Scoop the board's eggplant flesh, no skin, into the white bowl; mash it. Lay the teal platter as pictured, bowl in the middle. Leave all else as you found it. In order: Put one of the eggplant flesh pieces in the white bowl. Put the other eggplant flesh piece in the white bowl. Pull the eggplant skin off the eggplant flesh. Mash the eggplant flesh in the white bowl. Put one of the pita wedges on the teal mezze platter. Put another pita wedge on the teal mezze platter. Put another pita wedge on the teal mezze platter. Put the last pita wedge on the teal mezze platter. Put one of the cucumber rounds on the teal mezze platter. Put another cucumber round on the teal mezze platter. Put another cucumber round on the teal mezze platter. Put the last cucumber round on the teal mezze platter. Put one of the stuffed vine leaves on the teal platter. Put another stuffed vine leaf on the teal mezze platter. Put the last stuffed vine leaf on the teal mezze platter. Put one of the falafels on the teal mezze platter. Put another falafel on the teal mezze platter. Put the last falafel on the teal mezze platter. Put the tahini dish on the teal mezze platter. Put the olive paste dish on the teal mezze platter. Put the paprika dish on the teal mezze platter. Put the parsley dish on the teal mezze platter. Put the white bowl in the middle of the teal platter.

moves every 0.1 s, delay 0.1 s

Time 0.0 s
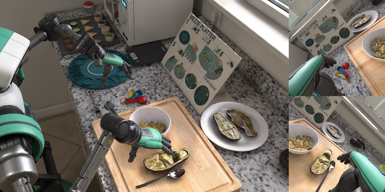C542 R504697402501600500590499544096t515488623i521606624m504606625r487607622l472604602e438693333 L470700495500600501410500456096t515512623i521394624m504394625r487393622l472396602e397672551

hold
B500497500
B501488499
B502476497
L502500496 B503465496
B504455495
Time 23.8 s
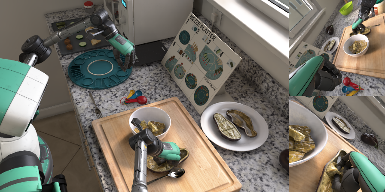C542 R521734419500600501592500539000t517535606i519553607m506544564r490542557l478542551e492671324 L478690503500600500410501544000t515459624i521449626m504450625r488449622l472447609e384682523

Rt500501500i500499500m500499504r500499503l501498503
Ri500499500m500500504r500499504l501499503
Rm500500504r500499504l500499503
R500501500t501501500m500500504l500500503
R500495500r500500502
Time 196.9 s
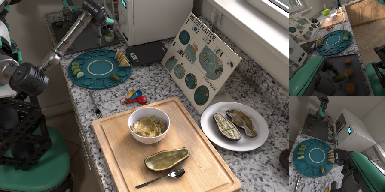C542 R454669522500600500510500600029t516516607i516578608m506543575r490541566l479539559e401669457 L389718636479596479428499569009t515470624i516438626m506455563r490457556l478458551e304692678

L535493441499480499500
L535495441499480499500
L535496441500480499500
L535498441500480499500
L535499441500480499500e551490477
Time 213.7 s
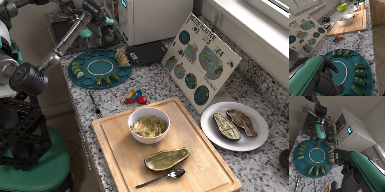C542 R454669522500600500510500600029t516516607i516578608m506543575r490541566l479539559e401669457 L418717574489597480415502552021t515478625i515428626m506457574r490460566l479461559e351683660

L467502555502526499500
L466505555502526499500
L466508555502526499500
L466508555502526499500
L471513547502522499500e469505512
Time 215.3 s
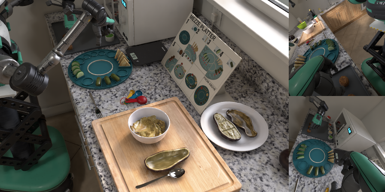C542 R454669522500600500510500600029t516516607i516578608m506543575r490541566l479539559e401669457 L392726613484598494463500593029t515484625i515423626m506457574r490460566l479461559e320693676

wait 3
L499507500
L498519499
L497526499
L498525499
L499518500
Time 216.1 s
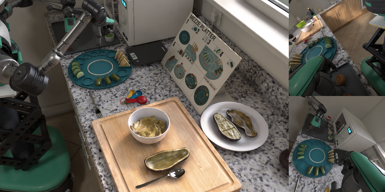C542 R454669522500600500510500600029t516516607i516578608m506543575r490541566l479539559e401669457 L391734613484598494463500593029t515484625i515423626m506457574r490460566l479461559e319695676

hold
hold
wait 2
Lt500495500i500505500
L500500500t500493500i500507500
hold
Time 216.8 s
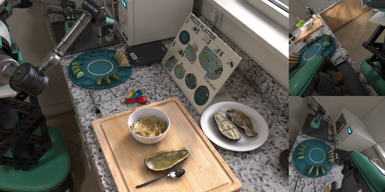C542 R454669522500600500510500600029t516516607i516578608m506543575r490541566l479539559e401669457 L391737613484598493463500593028t515483625i515423626m506457574r490460566l479461559e318697676

Lt500494500i500508500
Lt500495500i500508500
Lt500500499i500504499
Lt500495499i500507498m500500499
Lt501490498i501510497m500500497r500500497l500500498
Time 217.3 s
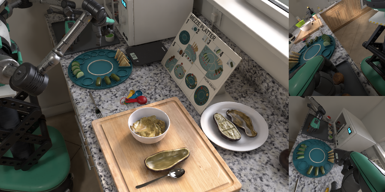C542 R454669522500600500510500600029t516516607i516578608m506543575r490541566l479539559e401669457 L391737613484598493463500593018t515477625i515431627m506457574r490460566l479461559e318697676

Lt501486497i501512497
Li502511497m500500497r500500497l501500497
Lt501486497i502512497m500500497r500500497l501499497
Lt501487497m500500497r500500497
Lm500500497r500500497l500500498
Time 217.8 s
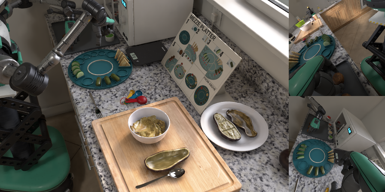C542 R454669522500600500510500600029t516516607i516578608m506543575r490541566l479539559e401669457 L391737613484598493463500593017t515476624i515432626m506457570r490460562l479461556e318697676

L500497500m500500497r500500497l500500498
L500485500
L501471500m500500497r500499497l500499498
L506462498e511486498
L515461494e520485495
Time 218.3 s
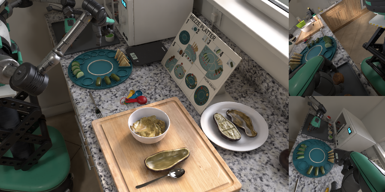C542 R454669522500600500510500600029t516516607i516578608m506543575r490541566l479539559e401669457 L392729613484599493463500593017t515476624i515432626m506457566r491460558l479460553e320694676

L533467488m500499498r499499499l500499499
L550477483500499500500
L560486480
L562493480500499500500m500499499r500498499l500499499
L562500480e551493461
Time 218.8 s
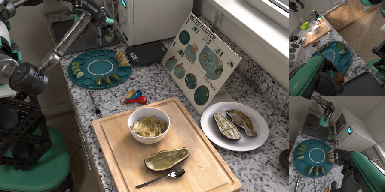C542 R454669522500600500510500600029t516516607i516578608m506543575r490541566l479539559e401668457 L410717607484598493462500593017t515476624i515432626m506456563r490459557l478459552e339690669

L559507480500499499500e546494458
L547518484e534500464
L533527489501499499500
L517532495
L506531499
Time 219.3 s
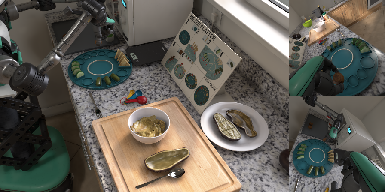C542 R454669521500600500510500600029t516516607i516578608m506543575r490541566l479539559e401668457 L437722599483598493462500592018t515476624i515432626m506455563r490457556l478458551e360689651

L500520502
L500507501
hold
hold
L499504500
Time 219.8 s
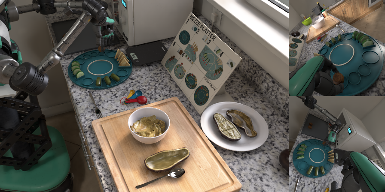C542 R454669522500600500510500600029t516516607i516578608m506543575r490541566l479539559e401668457 L438731599484598494461500592018t515476624i515432626m506455563r490457556l478458551e361693650

L499508501
L499509501
L499508500
L499508499
L499508500
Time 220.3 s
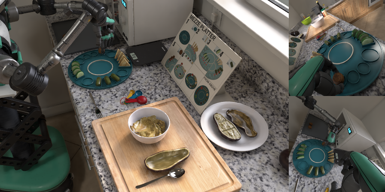C542 R454669522500600500510500600029t516516607i516578608m506543575r490541566l479539559e401668457 L438734599484598494461500592018t515476624i515432626m506455563r490457556l478458551e360695650

L500505500
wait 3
Lt500494499i500506499
Lt500499500i500500501
Lt500501500i500499500
Lt500502500i500499500
Lt500502500i500498499
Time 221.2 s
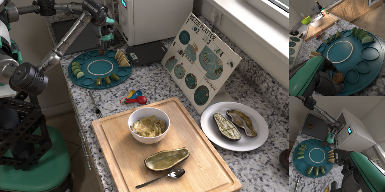C542 R454669522500600500510500600029t516516607i516578608m506543575r490541566l479539559e401668457 L438736599484598494461500592020t515477625i515430626m506455563r490457556l478458551e360696650

Lt500503500i500497500
Lt500508500i500492500m500501504r500500503l501502502
Lt500507500i500493500m500502507r500501504l500501503
Lt500503500m500501508r500502507l501502506
Lm500500507l500501504
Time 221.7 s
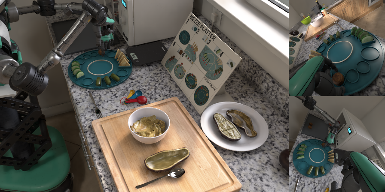C542 R454669522500600500510500600029t516516607i516578608m506543575r490541566l479539559e401668457 L438736599484598494461500592030t515485625i515423626m506457568r490458559l478459553e360696650

Lm500500505r500500503
Lr500500502l500500502
Lr500500502
hold
Lr500500502l500500501
Lr500501501
L499490500l500500501
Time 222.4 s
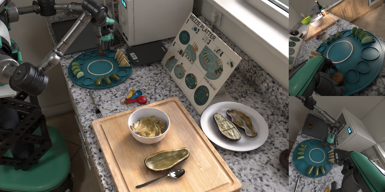C542 R454669522500600500510500600029t516516607i516578608m506543575r490541566l479539559e401668457 L438736599484598494461500592030t515484624i515422626m506457574r490459565l478460558e360696650

L498473501e500486502
L488461507e493482512
L471462516l501501501e479486527
L455470526499501500500e465493539
L446477532499501500500e455496542
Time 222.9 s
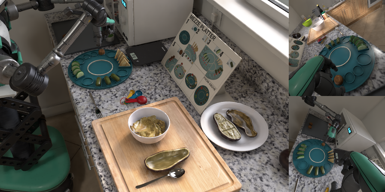C542 R454669521500600500510500600029t516516607i516578608m506543575r490541566l479539559e401668457 L430722603484599494461500592030t515484624i515422626m506457574r490460566l479461560e356690655

L442485535
L440493535
L440501534500501501500
L440507534
L449515529
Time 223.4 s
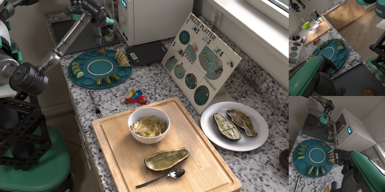C542 R454669522500600500510500600029t516516607i516578608m506543575r490541566l479539559e401668457 L400718619485599494462500593030t515484624i515422626m506457574r490460566l479461560e329691673

L464524521500501501500e458502510
L480523512
L492513505
hold
hold
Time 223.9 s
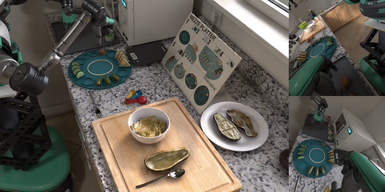C542 R454669522500600500510500600029t516516607i516578608m506543575r490541566l479539559e401669457 L387726627485599493463500593030t515484624i515422626m506457574r490460566l479461560e310692678

hold
L497513500
L496525501
L496528501
L498522500
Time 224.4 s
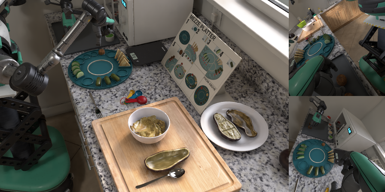C542 R454669522500600500510500600029t516516607i516578608m506543575r490541566l479539559e401669457 L385732627484598493463500593030t515484624i515422626m506457574r490460566l479461560e309693678

L500513499
hold
L500500500
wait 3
Lt500495500i500506500
hold
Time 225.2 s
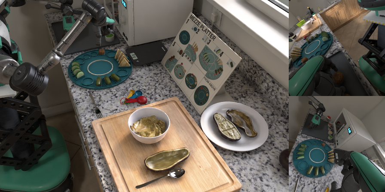C542 R454669522500600500510500600029t516516607i516578608m506543575r490541566l479539559e401669457 L385737627484599493463500593030t515484625i515422626m506457574r490460566l479461560e308695678

Lt500495500i500506500
Lt500496500i500506500
Lt500496500i500506500
Lt500496500i500506500
Lt500499500i500503500
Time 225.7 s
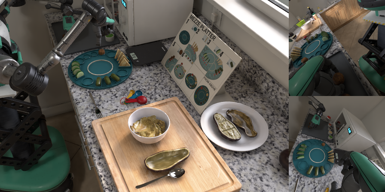C542 R454669522500600500510500600029t516516607i516578608m506543575r490541566l479539559e401669457 L385737627484599493463500593019t515477625i515430626m506457574r490460566l479461560e308695678

Lt500495499i501506499l500500499
Lt500491498i501510497m500500497r500500497l500500497
Lt501488497i502513496l501500497
Li501512497m500500497r500500497
Lt501487497i501512497m500500497r500500497l501499497
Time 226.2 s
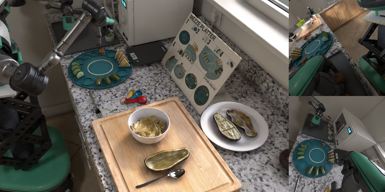C542 R454669522500600500510500600029t516516607i516578608m506543575r490541566l479539559e401669457 L385737627484599493463500593017t515477624i515433625m506457571r490460563l479461557e308695678

Lm500500497
Lm500500497r500500497
Lm500500497r500500497l500500498
L500492500
L500477500m500500497r500499497l500500498
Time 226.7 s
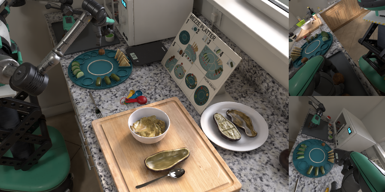C542 R454669522500600500510500600029t516516607i516578608m506543575r490541566l479539559e401669457 L385737627484599493463500593017t515477624i515432625m506457567r490460559l479460554e308695678

L503464497
L509459492e515489499
L522464483m500499498r499499499l500499499
L538472472
L549483463500499501500
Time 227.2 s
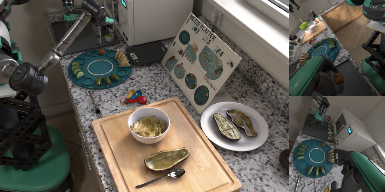C542 R454669522501600500510500600029t516516607i516578608m506543575r490541566l479539559e401668457 L392720622484599494463500593018t515477624i515432625m506456564r490459557l479460552e315691677

L553490459m500499499r500498499l500499499e559495476
L553497459e556494471
L553503459e553496466
L547512464500499499500e544501466
L537522472e530505473
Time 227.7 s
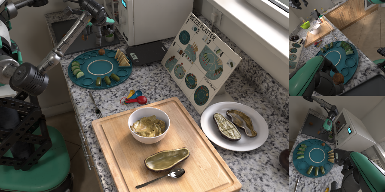C542 R454669522501600500510500600029t516516607i516578608m506543575r490541566l479539559e401669457 L419717603483598494463500593018t515477624i515432625m506455562r490457556l478458551e345689665

L523530483500499499500
L510533493
L502526500
L499514501
hold
